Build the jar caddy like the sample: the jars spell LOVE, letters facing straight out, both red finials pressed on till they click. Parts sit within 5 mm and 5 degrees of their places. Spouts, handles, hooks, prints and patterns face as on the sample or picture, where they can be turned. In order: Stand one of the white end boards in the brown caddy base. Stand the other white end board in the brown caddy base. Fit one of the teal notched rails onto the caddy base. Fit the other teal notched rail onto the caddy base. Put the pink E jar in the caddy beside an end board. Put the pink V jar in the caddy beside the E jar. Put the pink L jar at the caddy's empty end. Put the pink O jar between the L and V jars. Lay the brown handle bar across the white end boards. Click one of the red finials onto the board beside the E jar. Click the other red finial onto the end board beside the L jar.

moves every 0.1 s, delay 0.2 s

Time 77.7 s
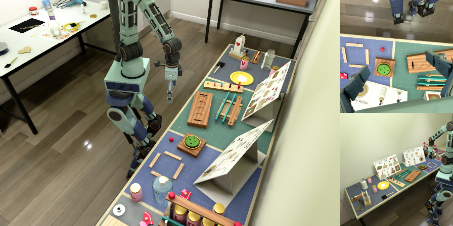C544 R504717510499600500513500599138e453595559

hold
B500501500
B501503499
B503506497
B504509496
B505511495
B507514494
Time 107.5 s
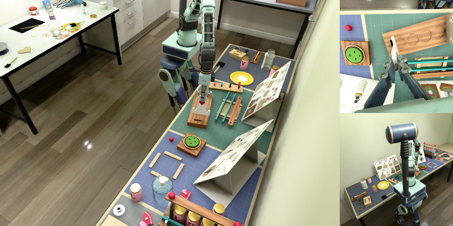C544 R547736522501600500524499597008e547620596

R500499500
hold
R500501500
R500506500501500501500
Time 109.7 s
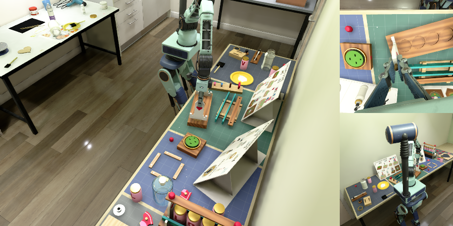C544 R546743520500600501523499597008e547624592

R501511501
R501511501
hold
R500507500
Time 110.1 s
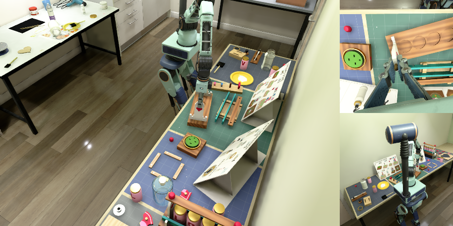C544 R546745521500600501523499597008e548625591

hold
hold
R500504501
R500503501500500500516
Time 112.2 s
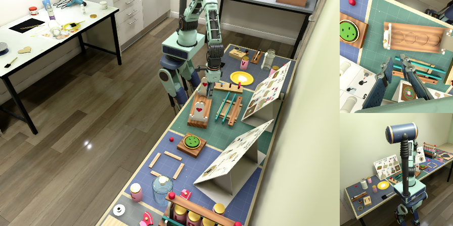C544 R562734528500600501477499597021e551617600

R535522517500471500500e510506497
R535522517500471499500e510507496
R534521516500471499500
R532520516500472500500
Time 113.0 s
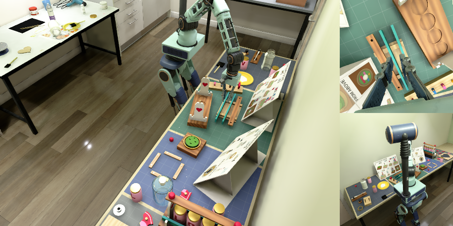C544 R590752542499600501412499548021e560623598

R500500500500500500500
hold
R501502501
R507509509
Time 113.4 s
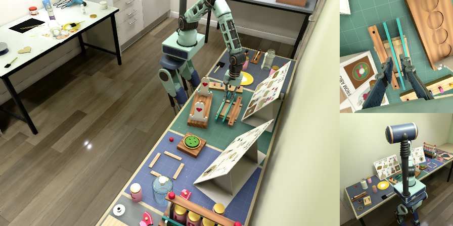C544 R592753543499600501410499543021e560623597

R513518519
R519527527
R520532528
R515531521
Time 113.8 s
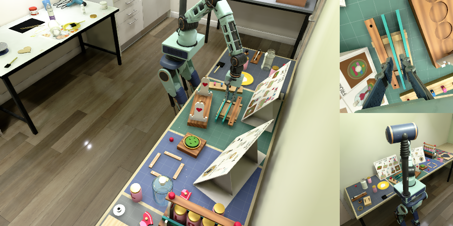C544 R597760550499600501410499543021e565625598

R509528513
R504523506
R501519503
R500510500
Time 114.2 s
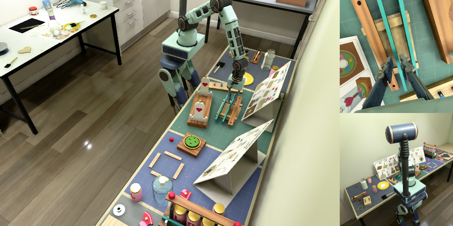C544 R602772556499600501410499543021e571631596

hold
hold
hold
R500500500500500500479
hold
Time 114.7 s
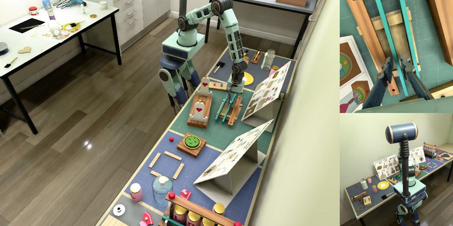C544 R602775556499600501410499543021e572633595

hold
hold
hold
hold
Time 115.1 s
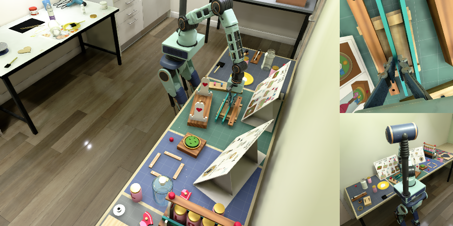C544 R602775556499600501410499543008e572633595

hold
hold
R499489500
R497479500500499500500
R487472500500497500500
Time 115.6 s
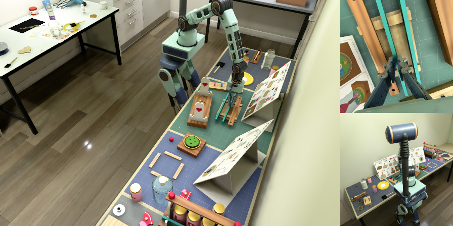C544 R602773556499600501410499543008e571632595

R476471499500496500500
R463474497500494500500
R452478496500492500500e468479507
R447482496500492500500
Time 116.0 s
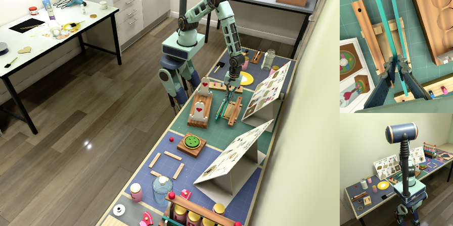C544 R592762556500600500407500537008e562622599

R449484497500492500500
R456488497500493500500
R466492498500494500500
R482497499
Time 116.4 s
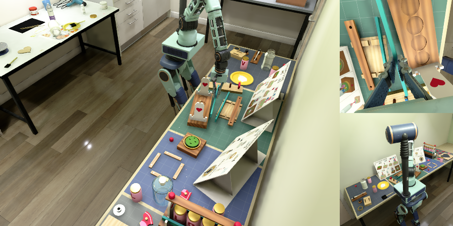C544 R570755555501600500403501526008e547615602

hold
R500500499
R500500499500500501500
hold
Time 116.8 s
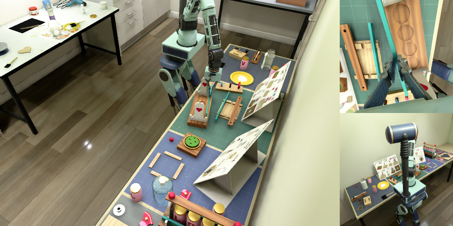C544 R566754554501600500403501523008e544614603

hold
R496508501
R492516501
R493520501
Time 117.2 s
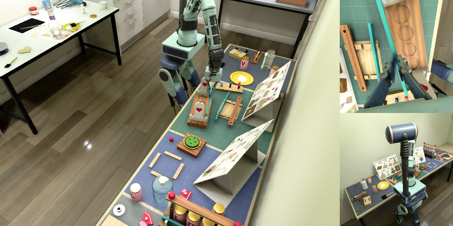C544 R565755555500600500403500523008e544614602

R497518500500500500500
R499511500
R500503500
hold
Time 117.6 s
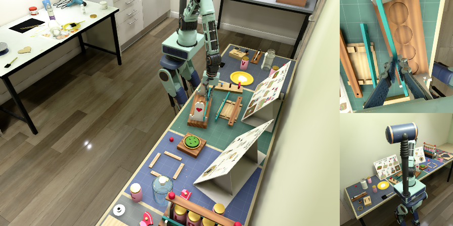C544 R563762555500600500403500523008e544618598

hold
hold
R500502500
R500504500
R500505500
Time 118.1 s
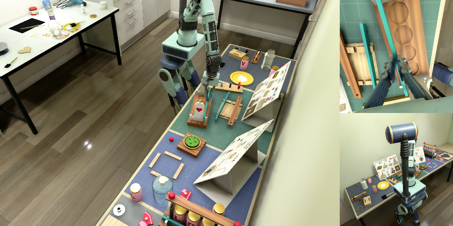C544 R563763555500600500403500523008e545618597

R500504500
R500504500
R500505500
R499505500
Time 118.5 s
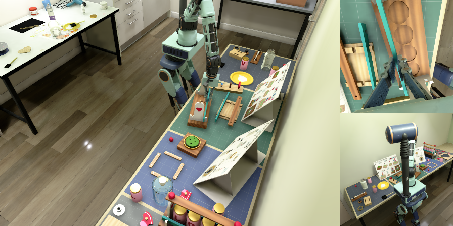C544 R563765555500600500403500523008e545620596

R499505500
R500504500
R500504500
R500503500
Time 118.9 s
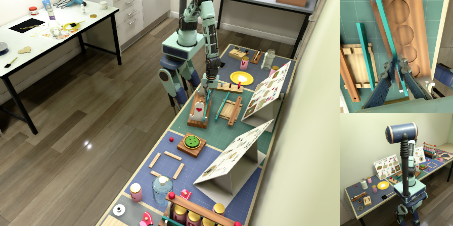C544 R563767555500600500403500523008e545621595

hold
hold
R500502500
R500501500501500500511
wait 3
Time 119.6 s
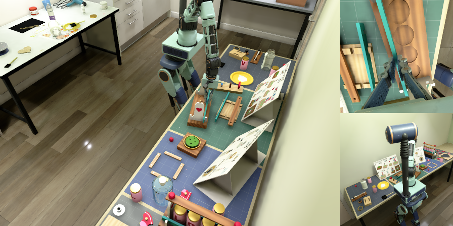C544 R563767555500600501403500523011e545621594

hold
hold
R502489499
R505478498500502500500
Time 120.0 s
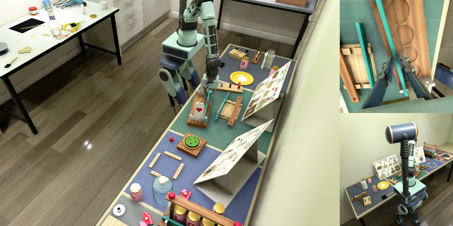C544 R563767555500600501403500523019e545621594

R512477496499504500503
R520481493500506501500
R529486489501509501500
R536488485500511500500
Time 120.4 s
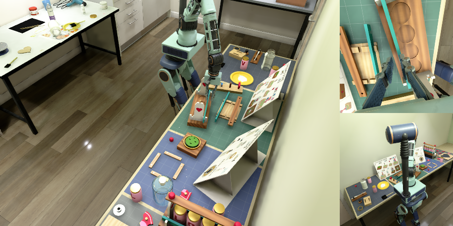C544 R568758553499600500404499528022e547617599

R532492487500510500500e521505500
R524495491500508500500
R513497495
R504499498
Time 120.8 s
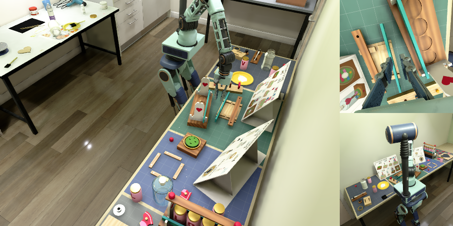C544 R581754548499600501409499542022e555619599

hold
hold
R507509511
R514519522
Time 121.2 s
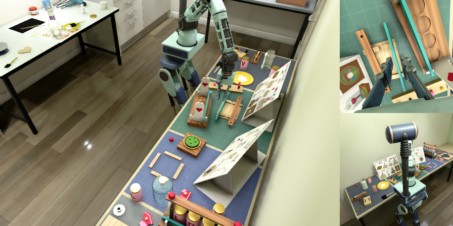C544 R582754547499600501410499543022e555620599

R520527529
R520530528
R515531521500501499500
R508528512
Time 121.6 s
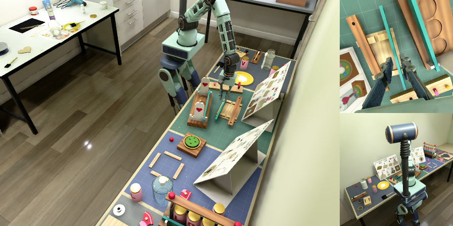C544 R590765558499600501410499543022e563623599

R503524505
R501519502
R500510500
hold
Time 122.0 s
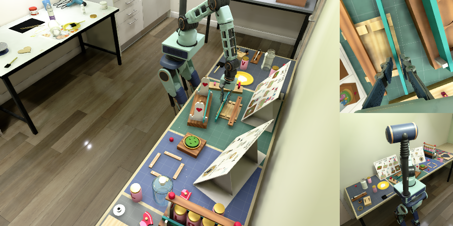C544 R592776561500600501410499543022e567629595

hold
hold
R500500500500500500478
hold
hold
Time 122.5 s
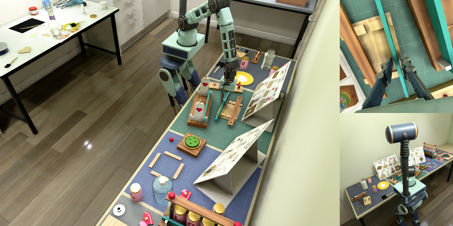C544 R592776561500600501410499543022e567630595

hold
hold
hold
hold
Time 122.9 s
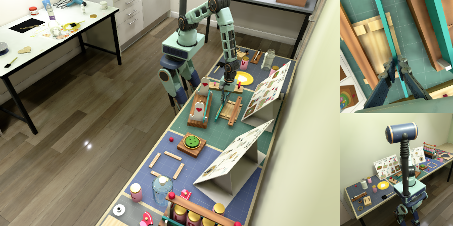C544 R592776561500600501410499543008e567630595

hold
R500489500
R498477500500499500500
R492464500
R486455500500498500500
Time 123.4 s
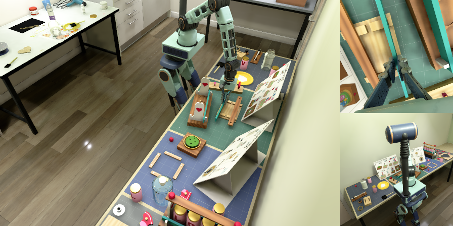C544 R592772561500600501410500543008e565626597

R481451500500497500500
R477449499500497500500e475470528
R475450499501497500500
R474450499501497501500
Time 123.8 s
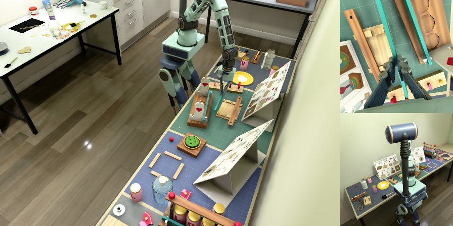C544 R584751561500600500408500540008e555613608

R472453500500497501500
R468455499500496500500
R461464499500495500500
R454475498501494501500
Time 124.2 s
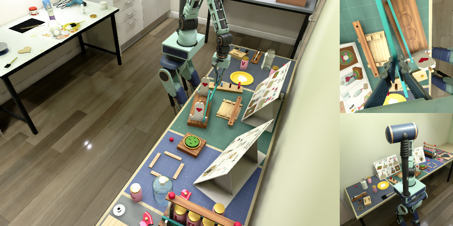C544 R572730561500600499406501535008e544603621

R451492498500494501500
R453508498500495500500
R463526498500496500500
R474540498500497501500
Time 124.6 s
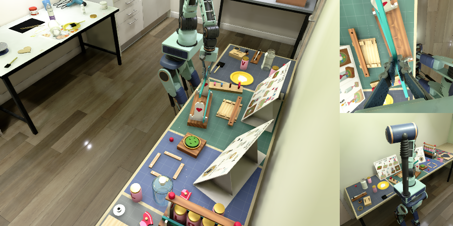C544 R552726561501600500404501527008e536600626

R485549499500498501500
R491553500
R495545499
R497535500499499500500e497516475
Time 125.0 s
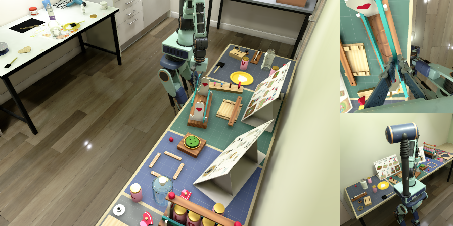C544 R543746560501600501403500523008e535606613

R498519500e495509487
R500506500499500500500e497503496
hold
hold
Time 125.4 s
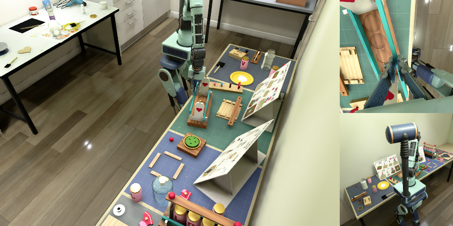C544 R542755560501600500403501523008e534611605

R505507499
R510515498501501501500
R509519498
R505518499
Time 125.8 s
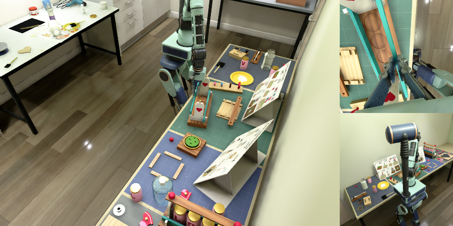C544 R545759560500600500403500523008e535613603

R501511500
hold
hold
R500500500
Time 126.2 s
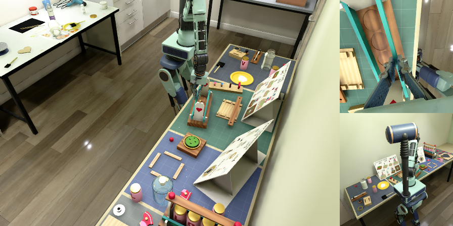C544 R546764559500600500403500523008e537616599

hold
R500501500
R500502501
R500504500
R500505500
R500505500
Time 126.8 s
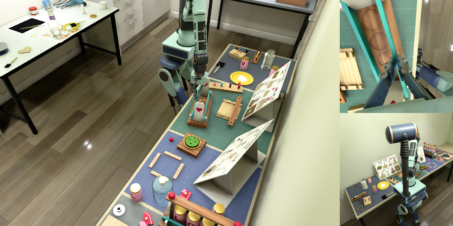C544 R546765559500600500403499523008e537617598

R500505500499500499500
R500505501
R500505500
R500505500501500500500
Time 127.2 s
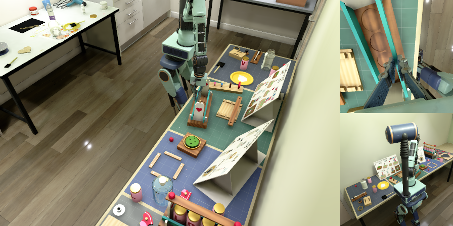C544 R546767559500600499403501523008e537618597

R500505500
R500505501
hold
hold
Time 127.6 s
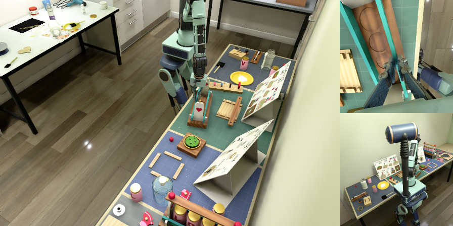C544 R546768559501600500403500523008e537619595

R500502501
R500501501500500501511
hold
hold
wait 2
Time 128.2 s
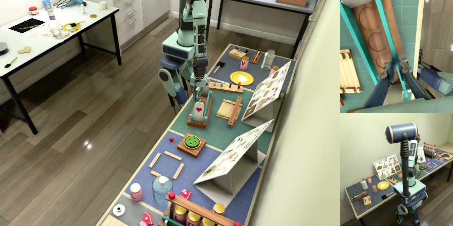C544 R546769559500600501403500523019e537619595

hold
R502486499
R506473499
R518473500499498499500
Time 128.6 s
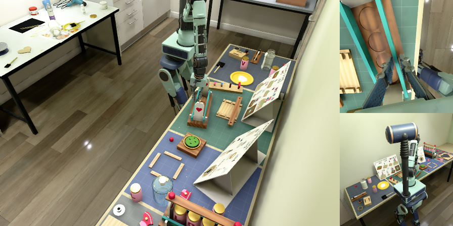C544 R546767559500600500403500523019e537618597

R530482501500497500500
R542490503501496500500
R551493507500495500500
R551496512500495500500
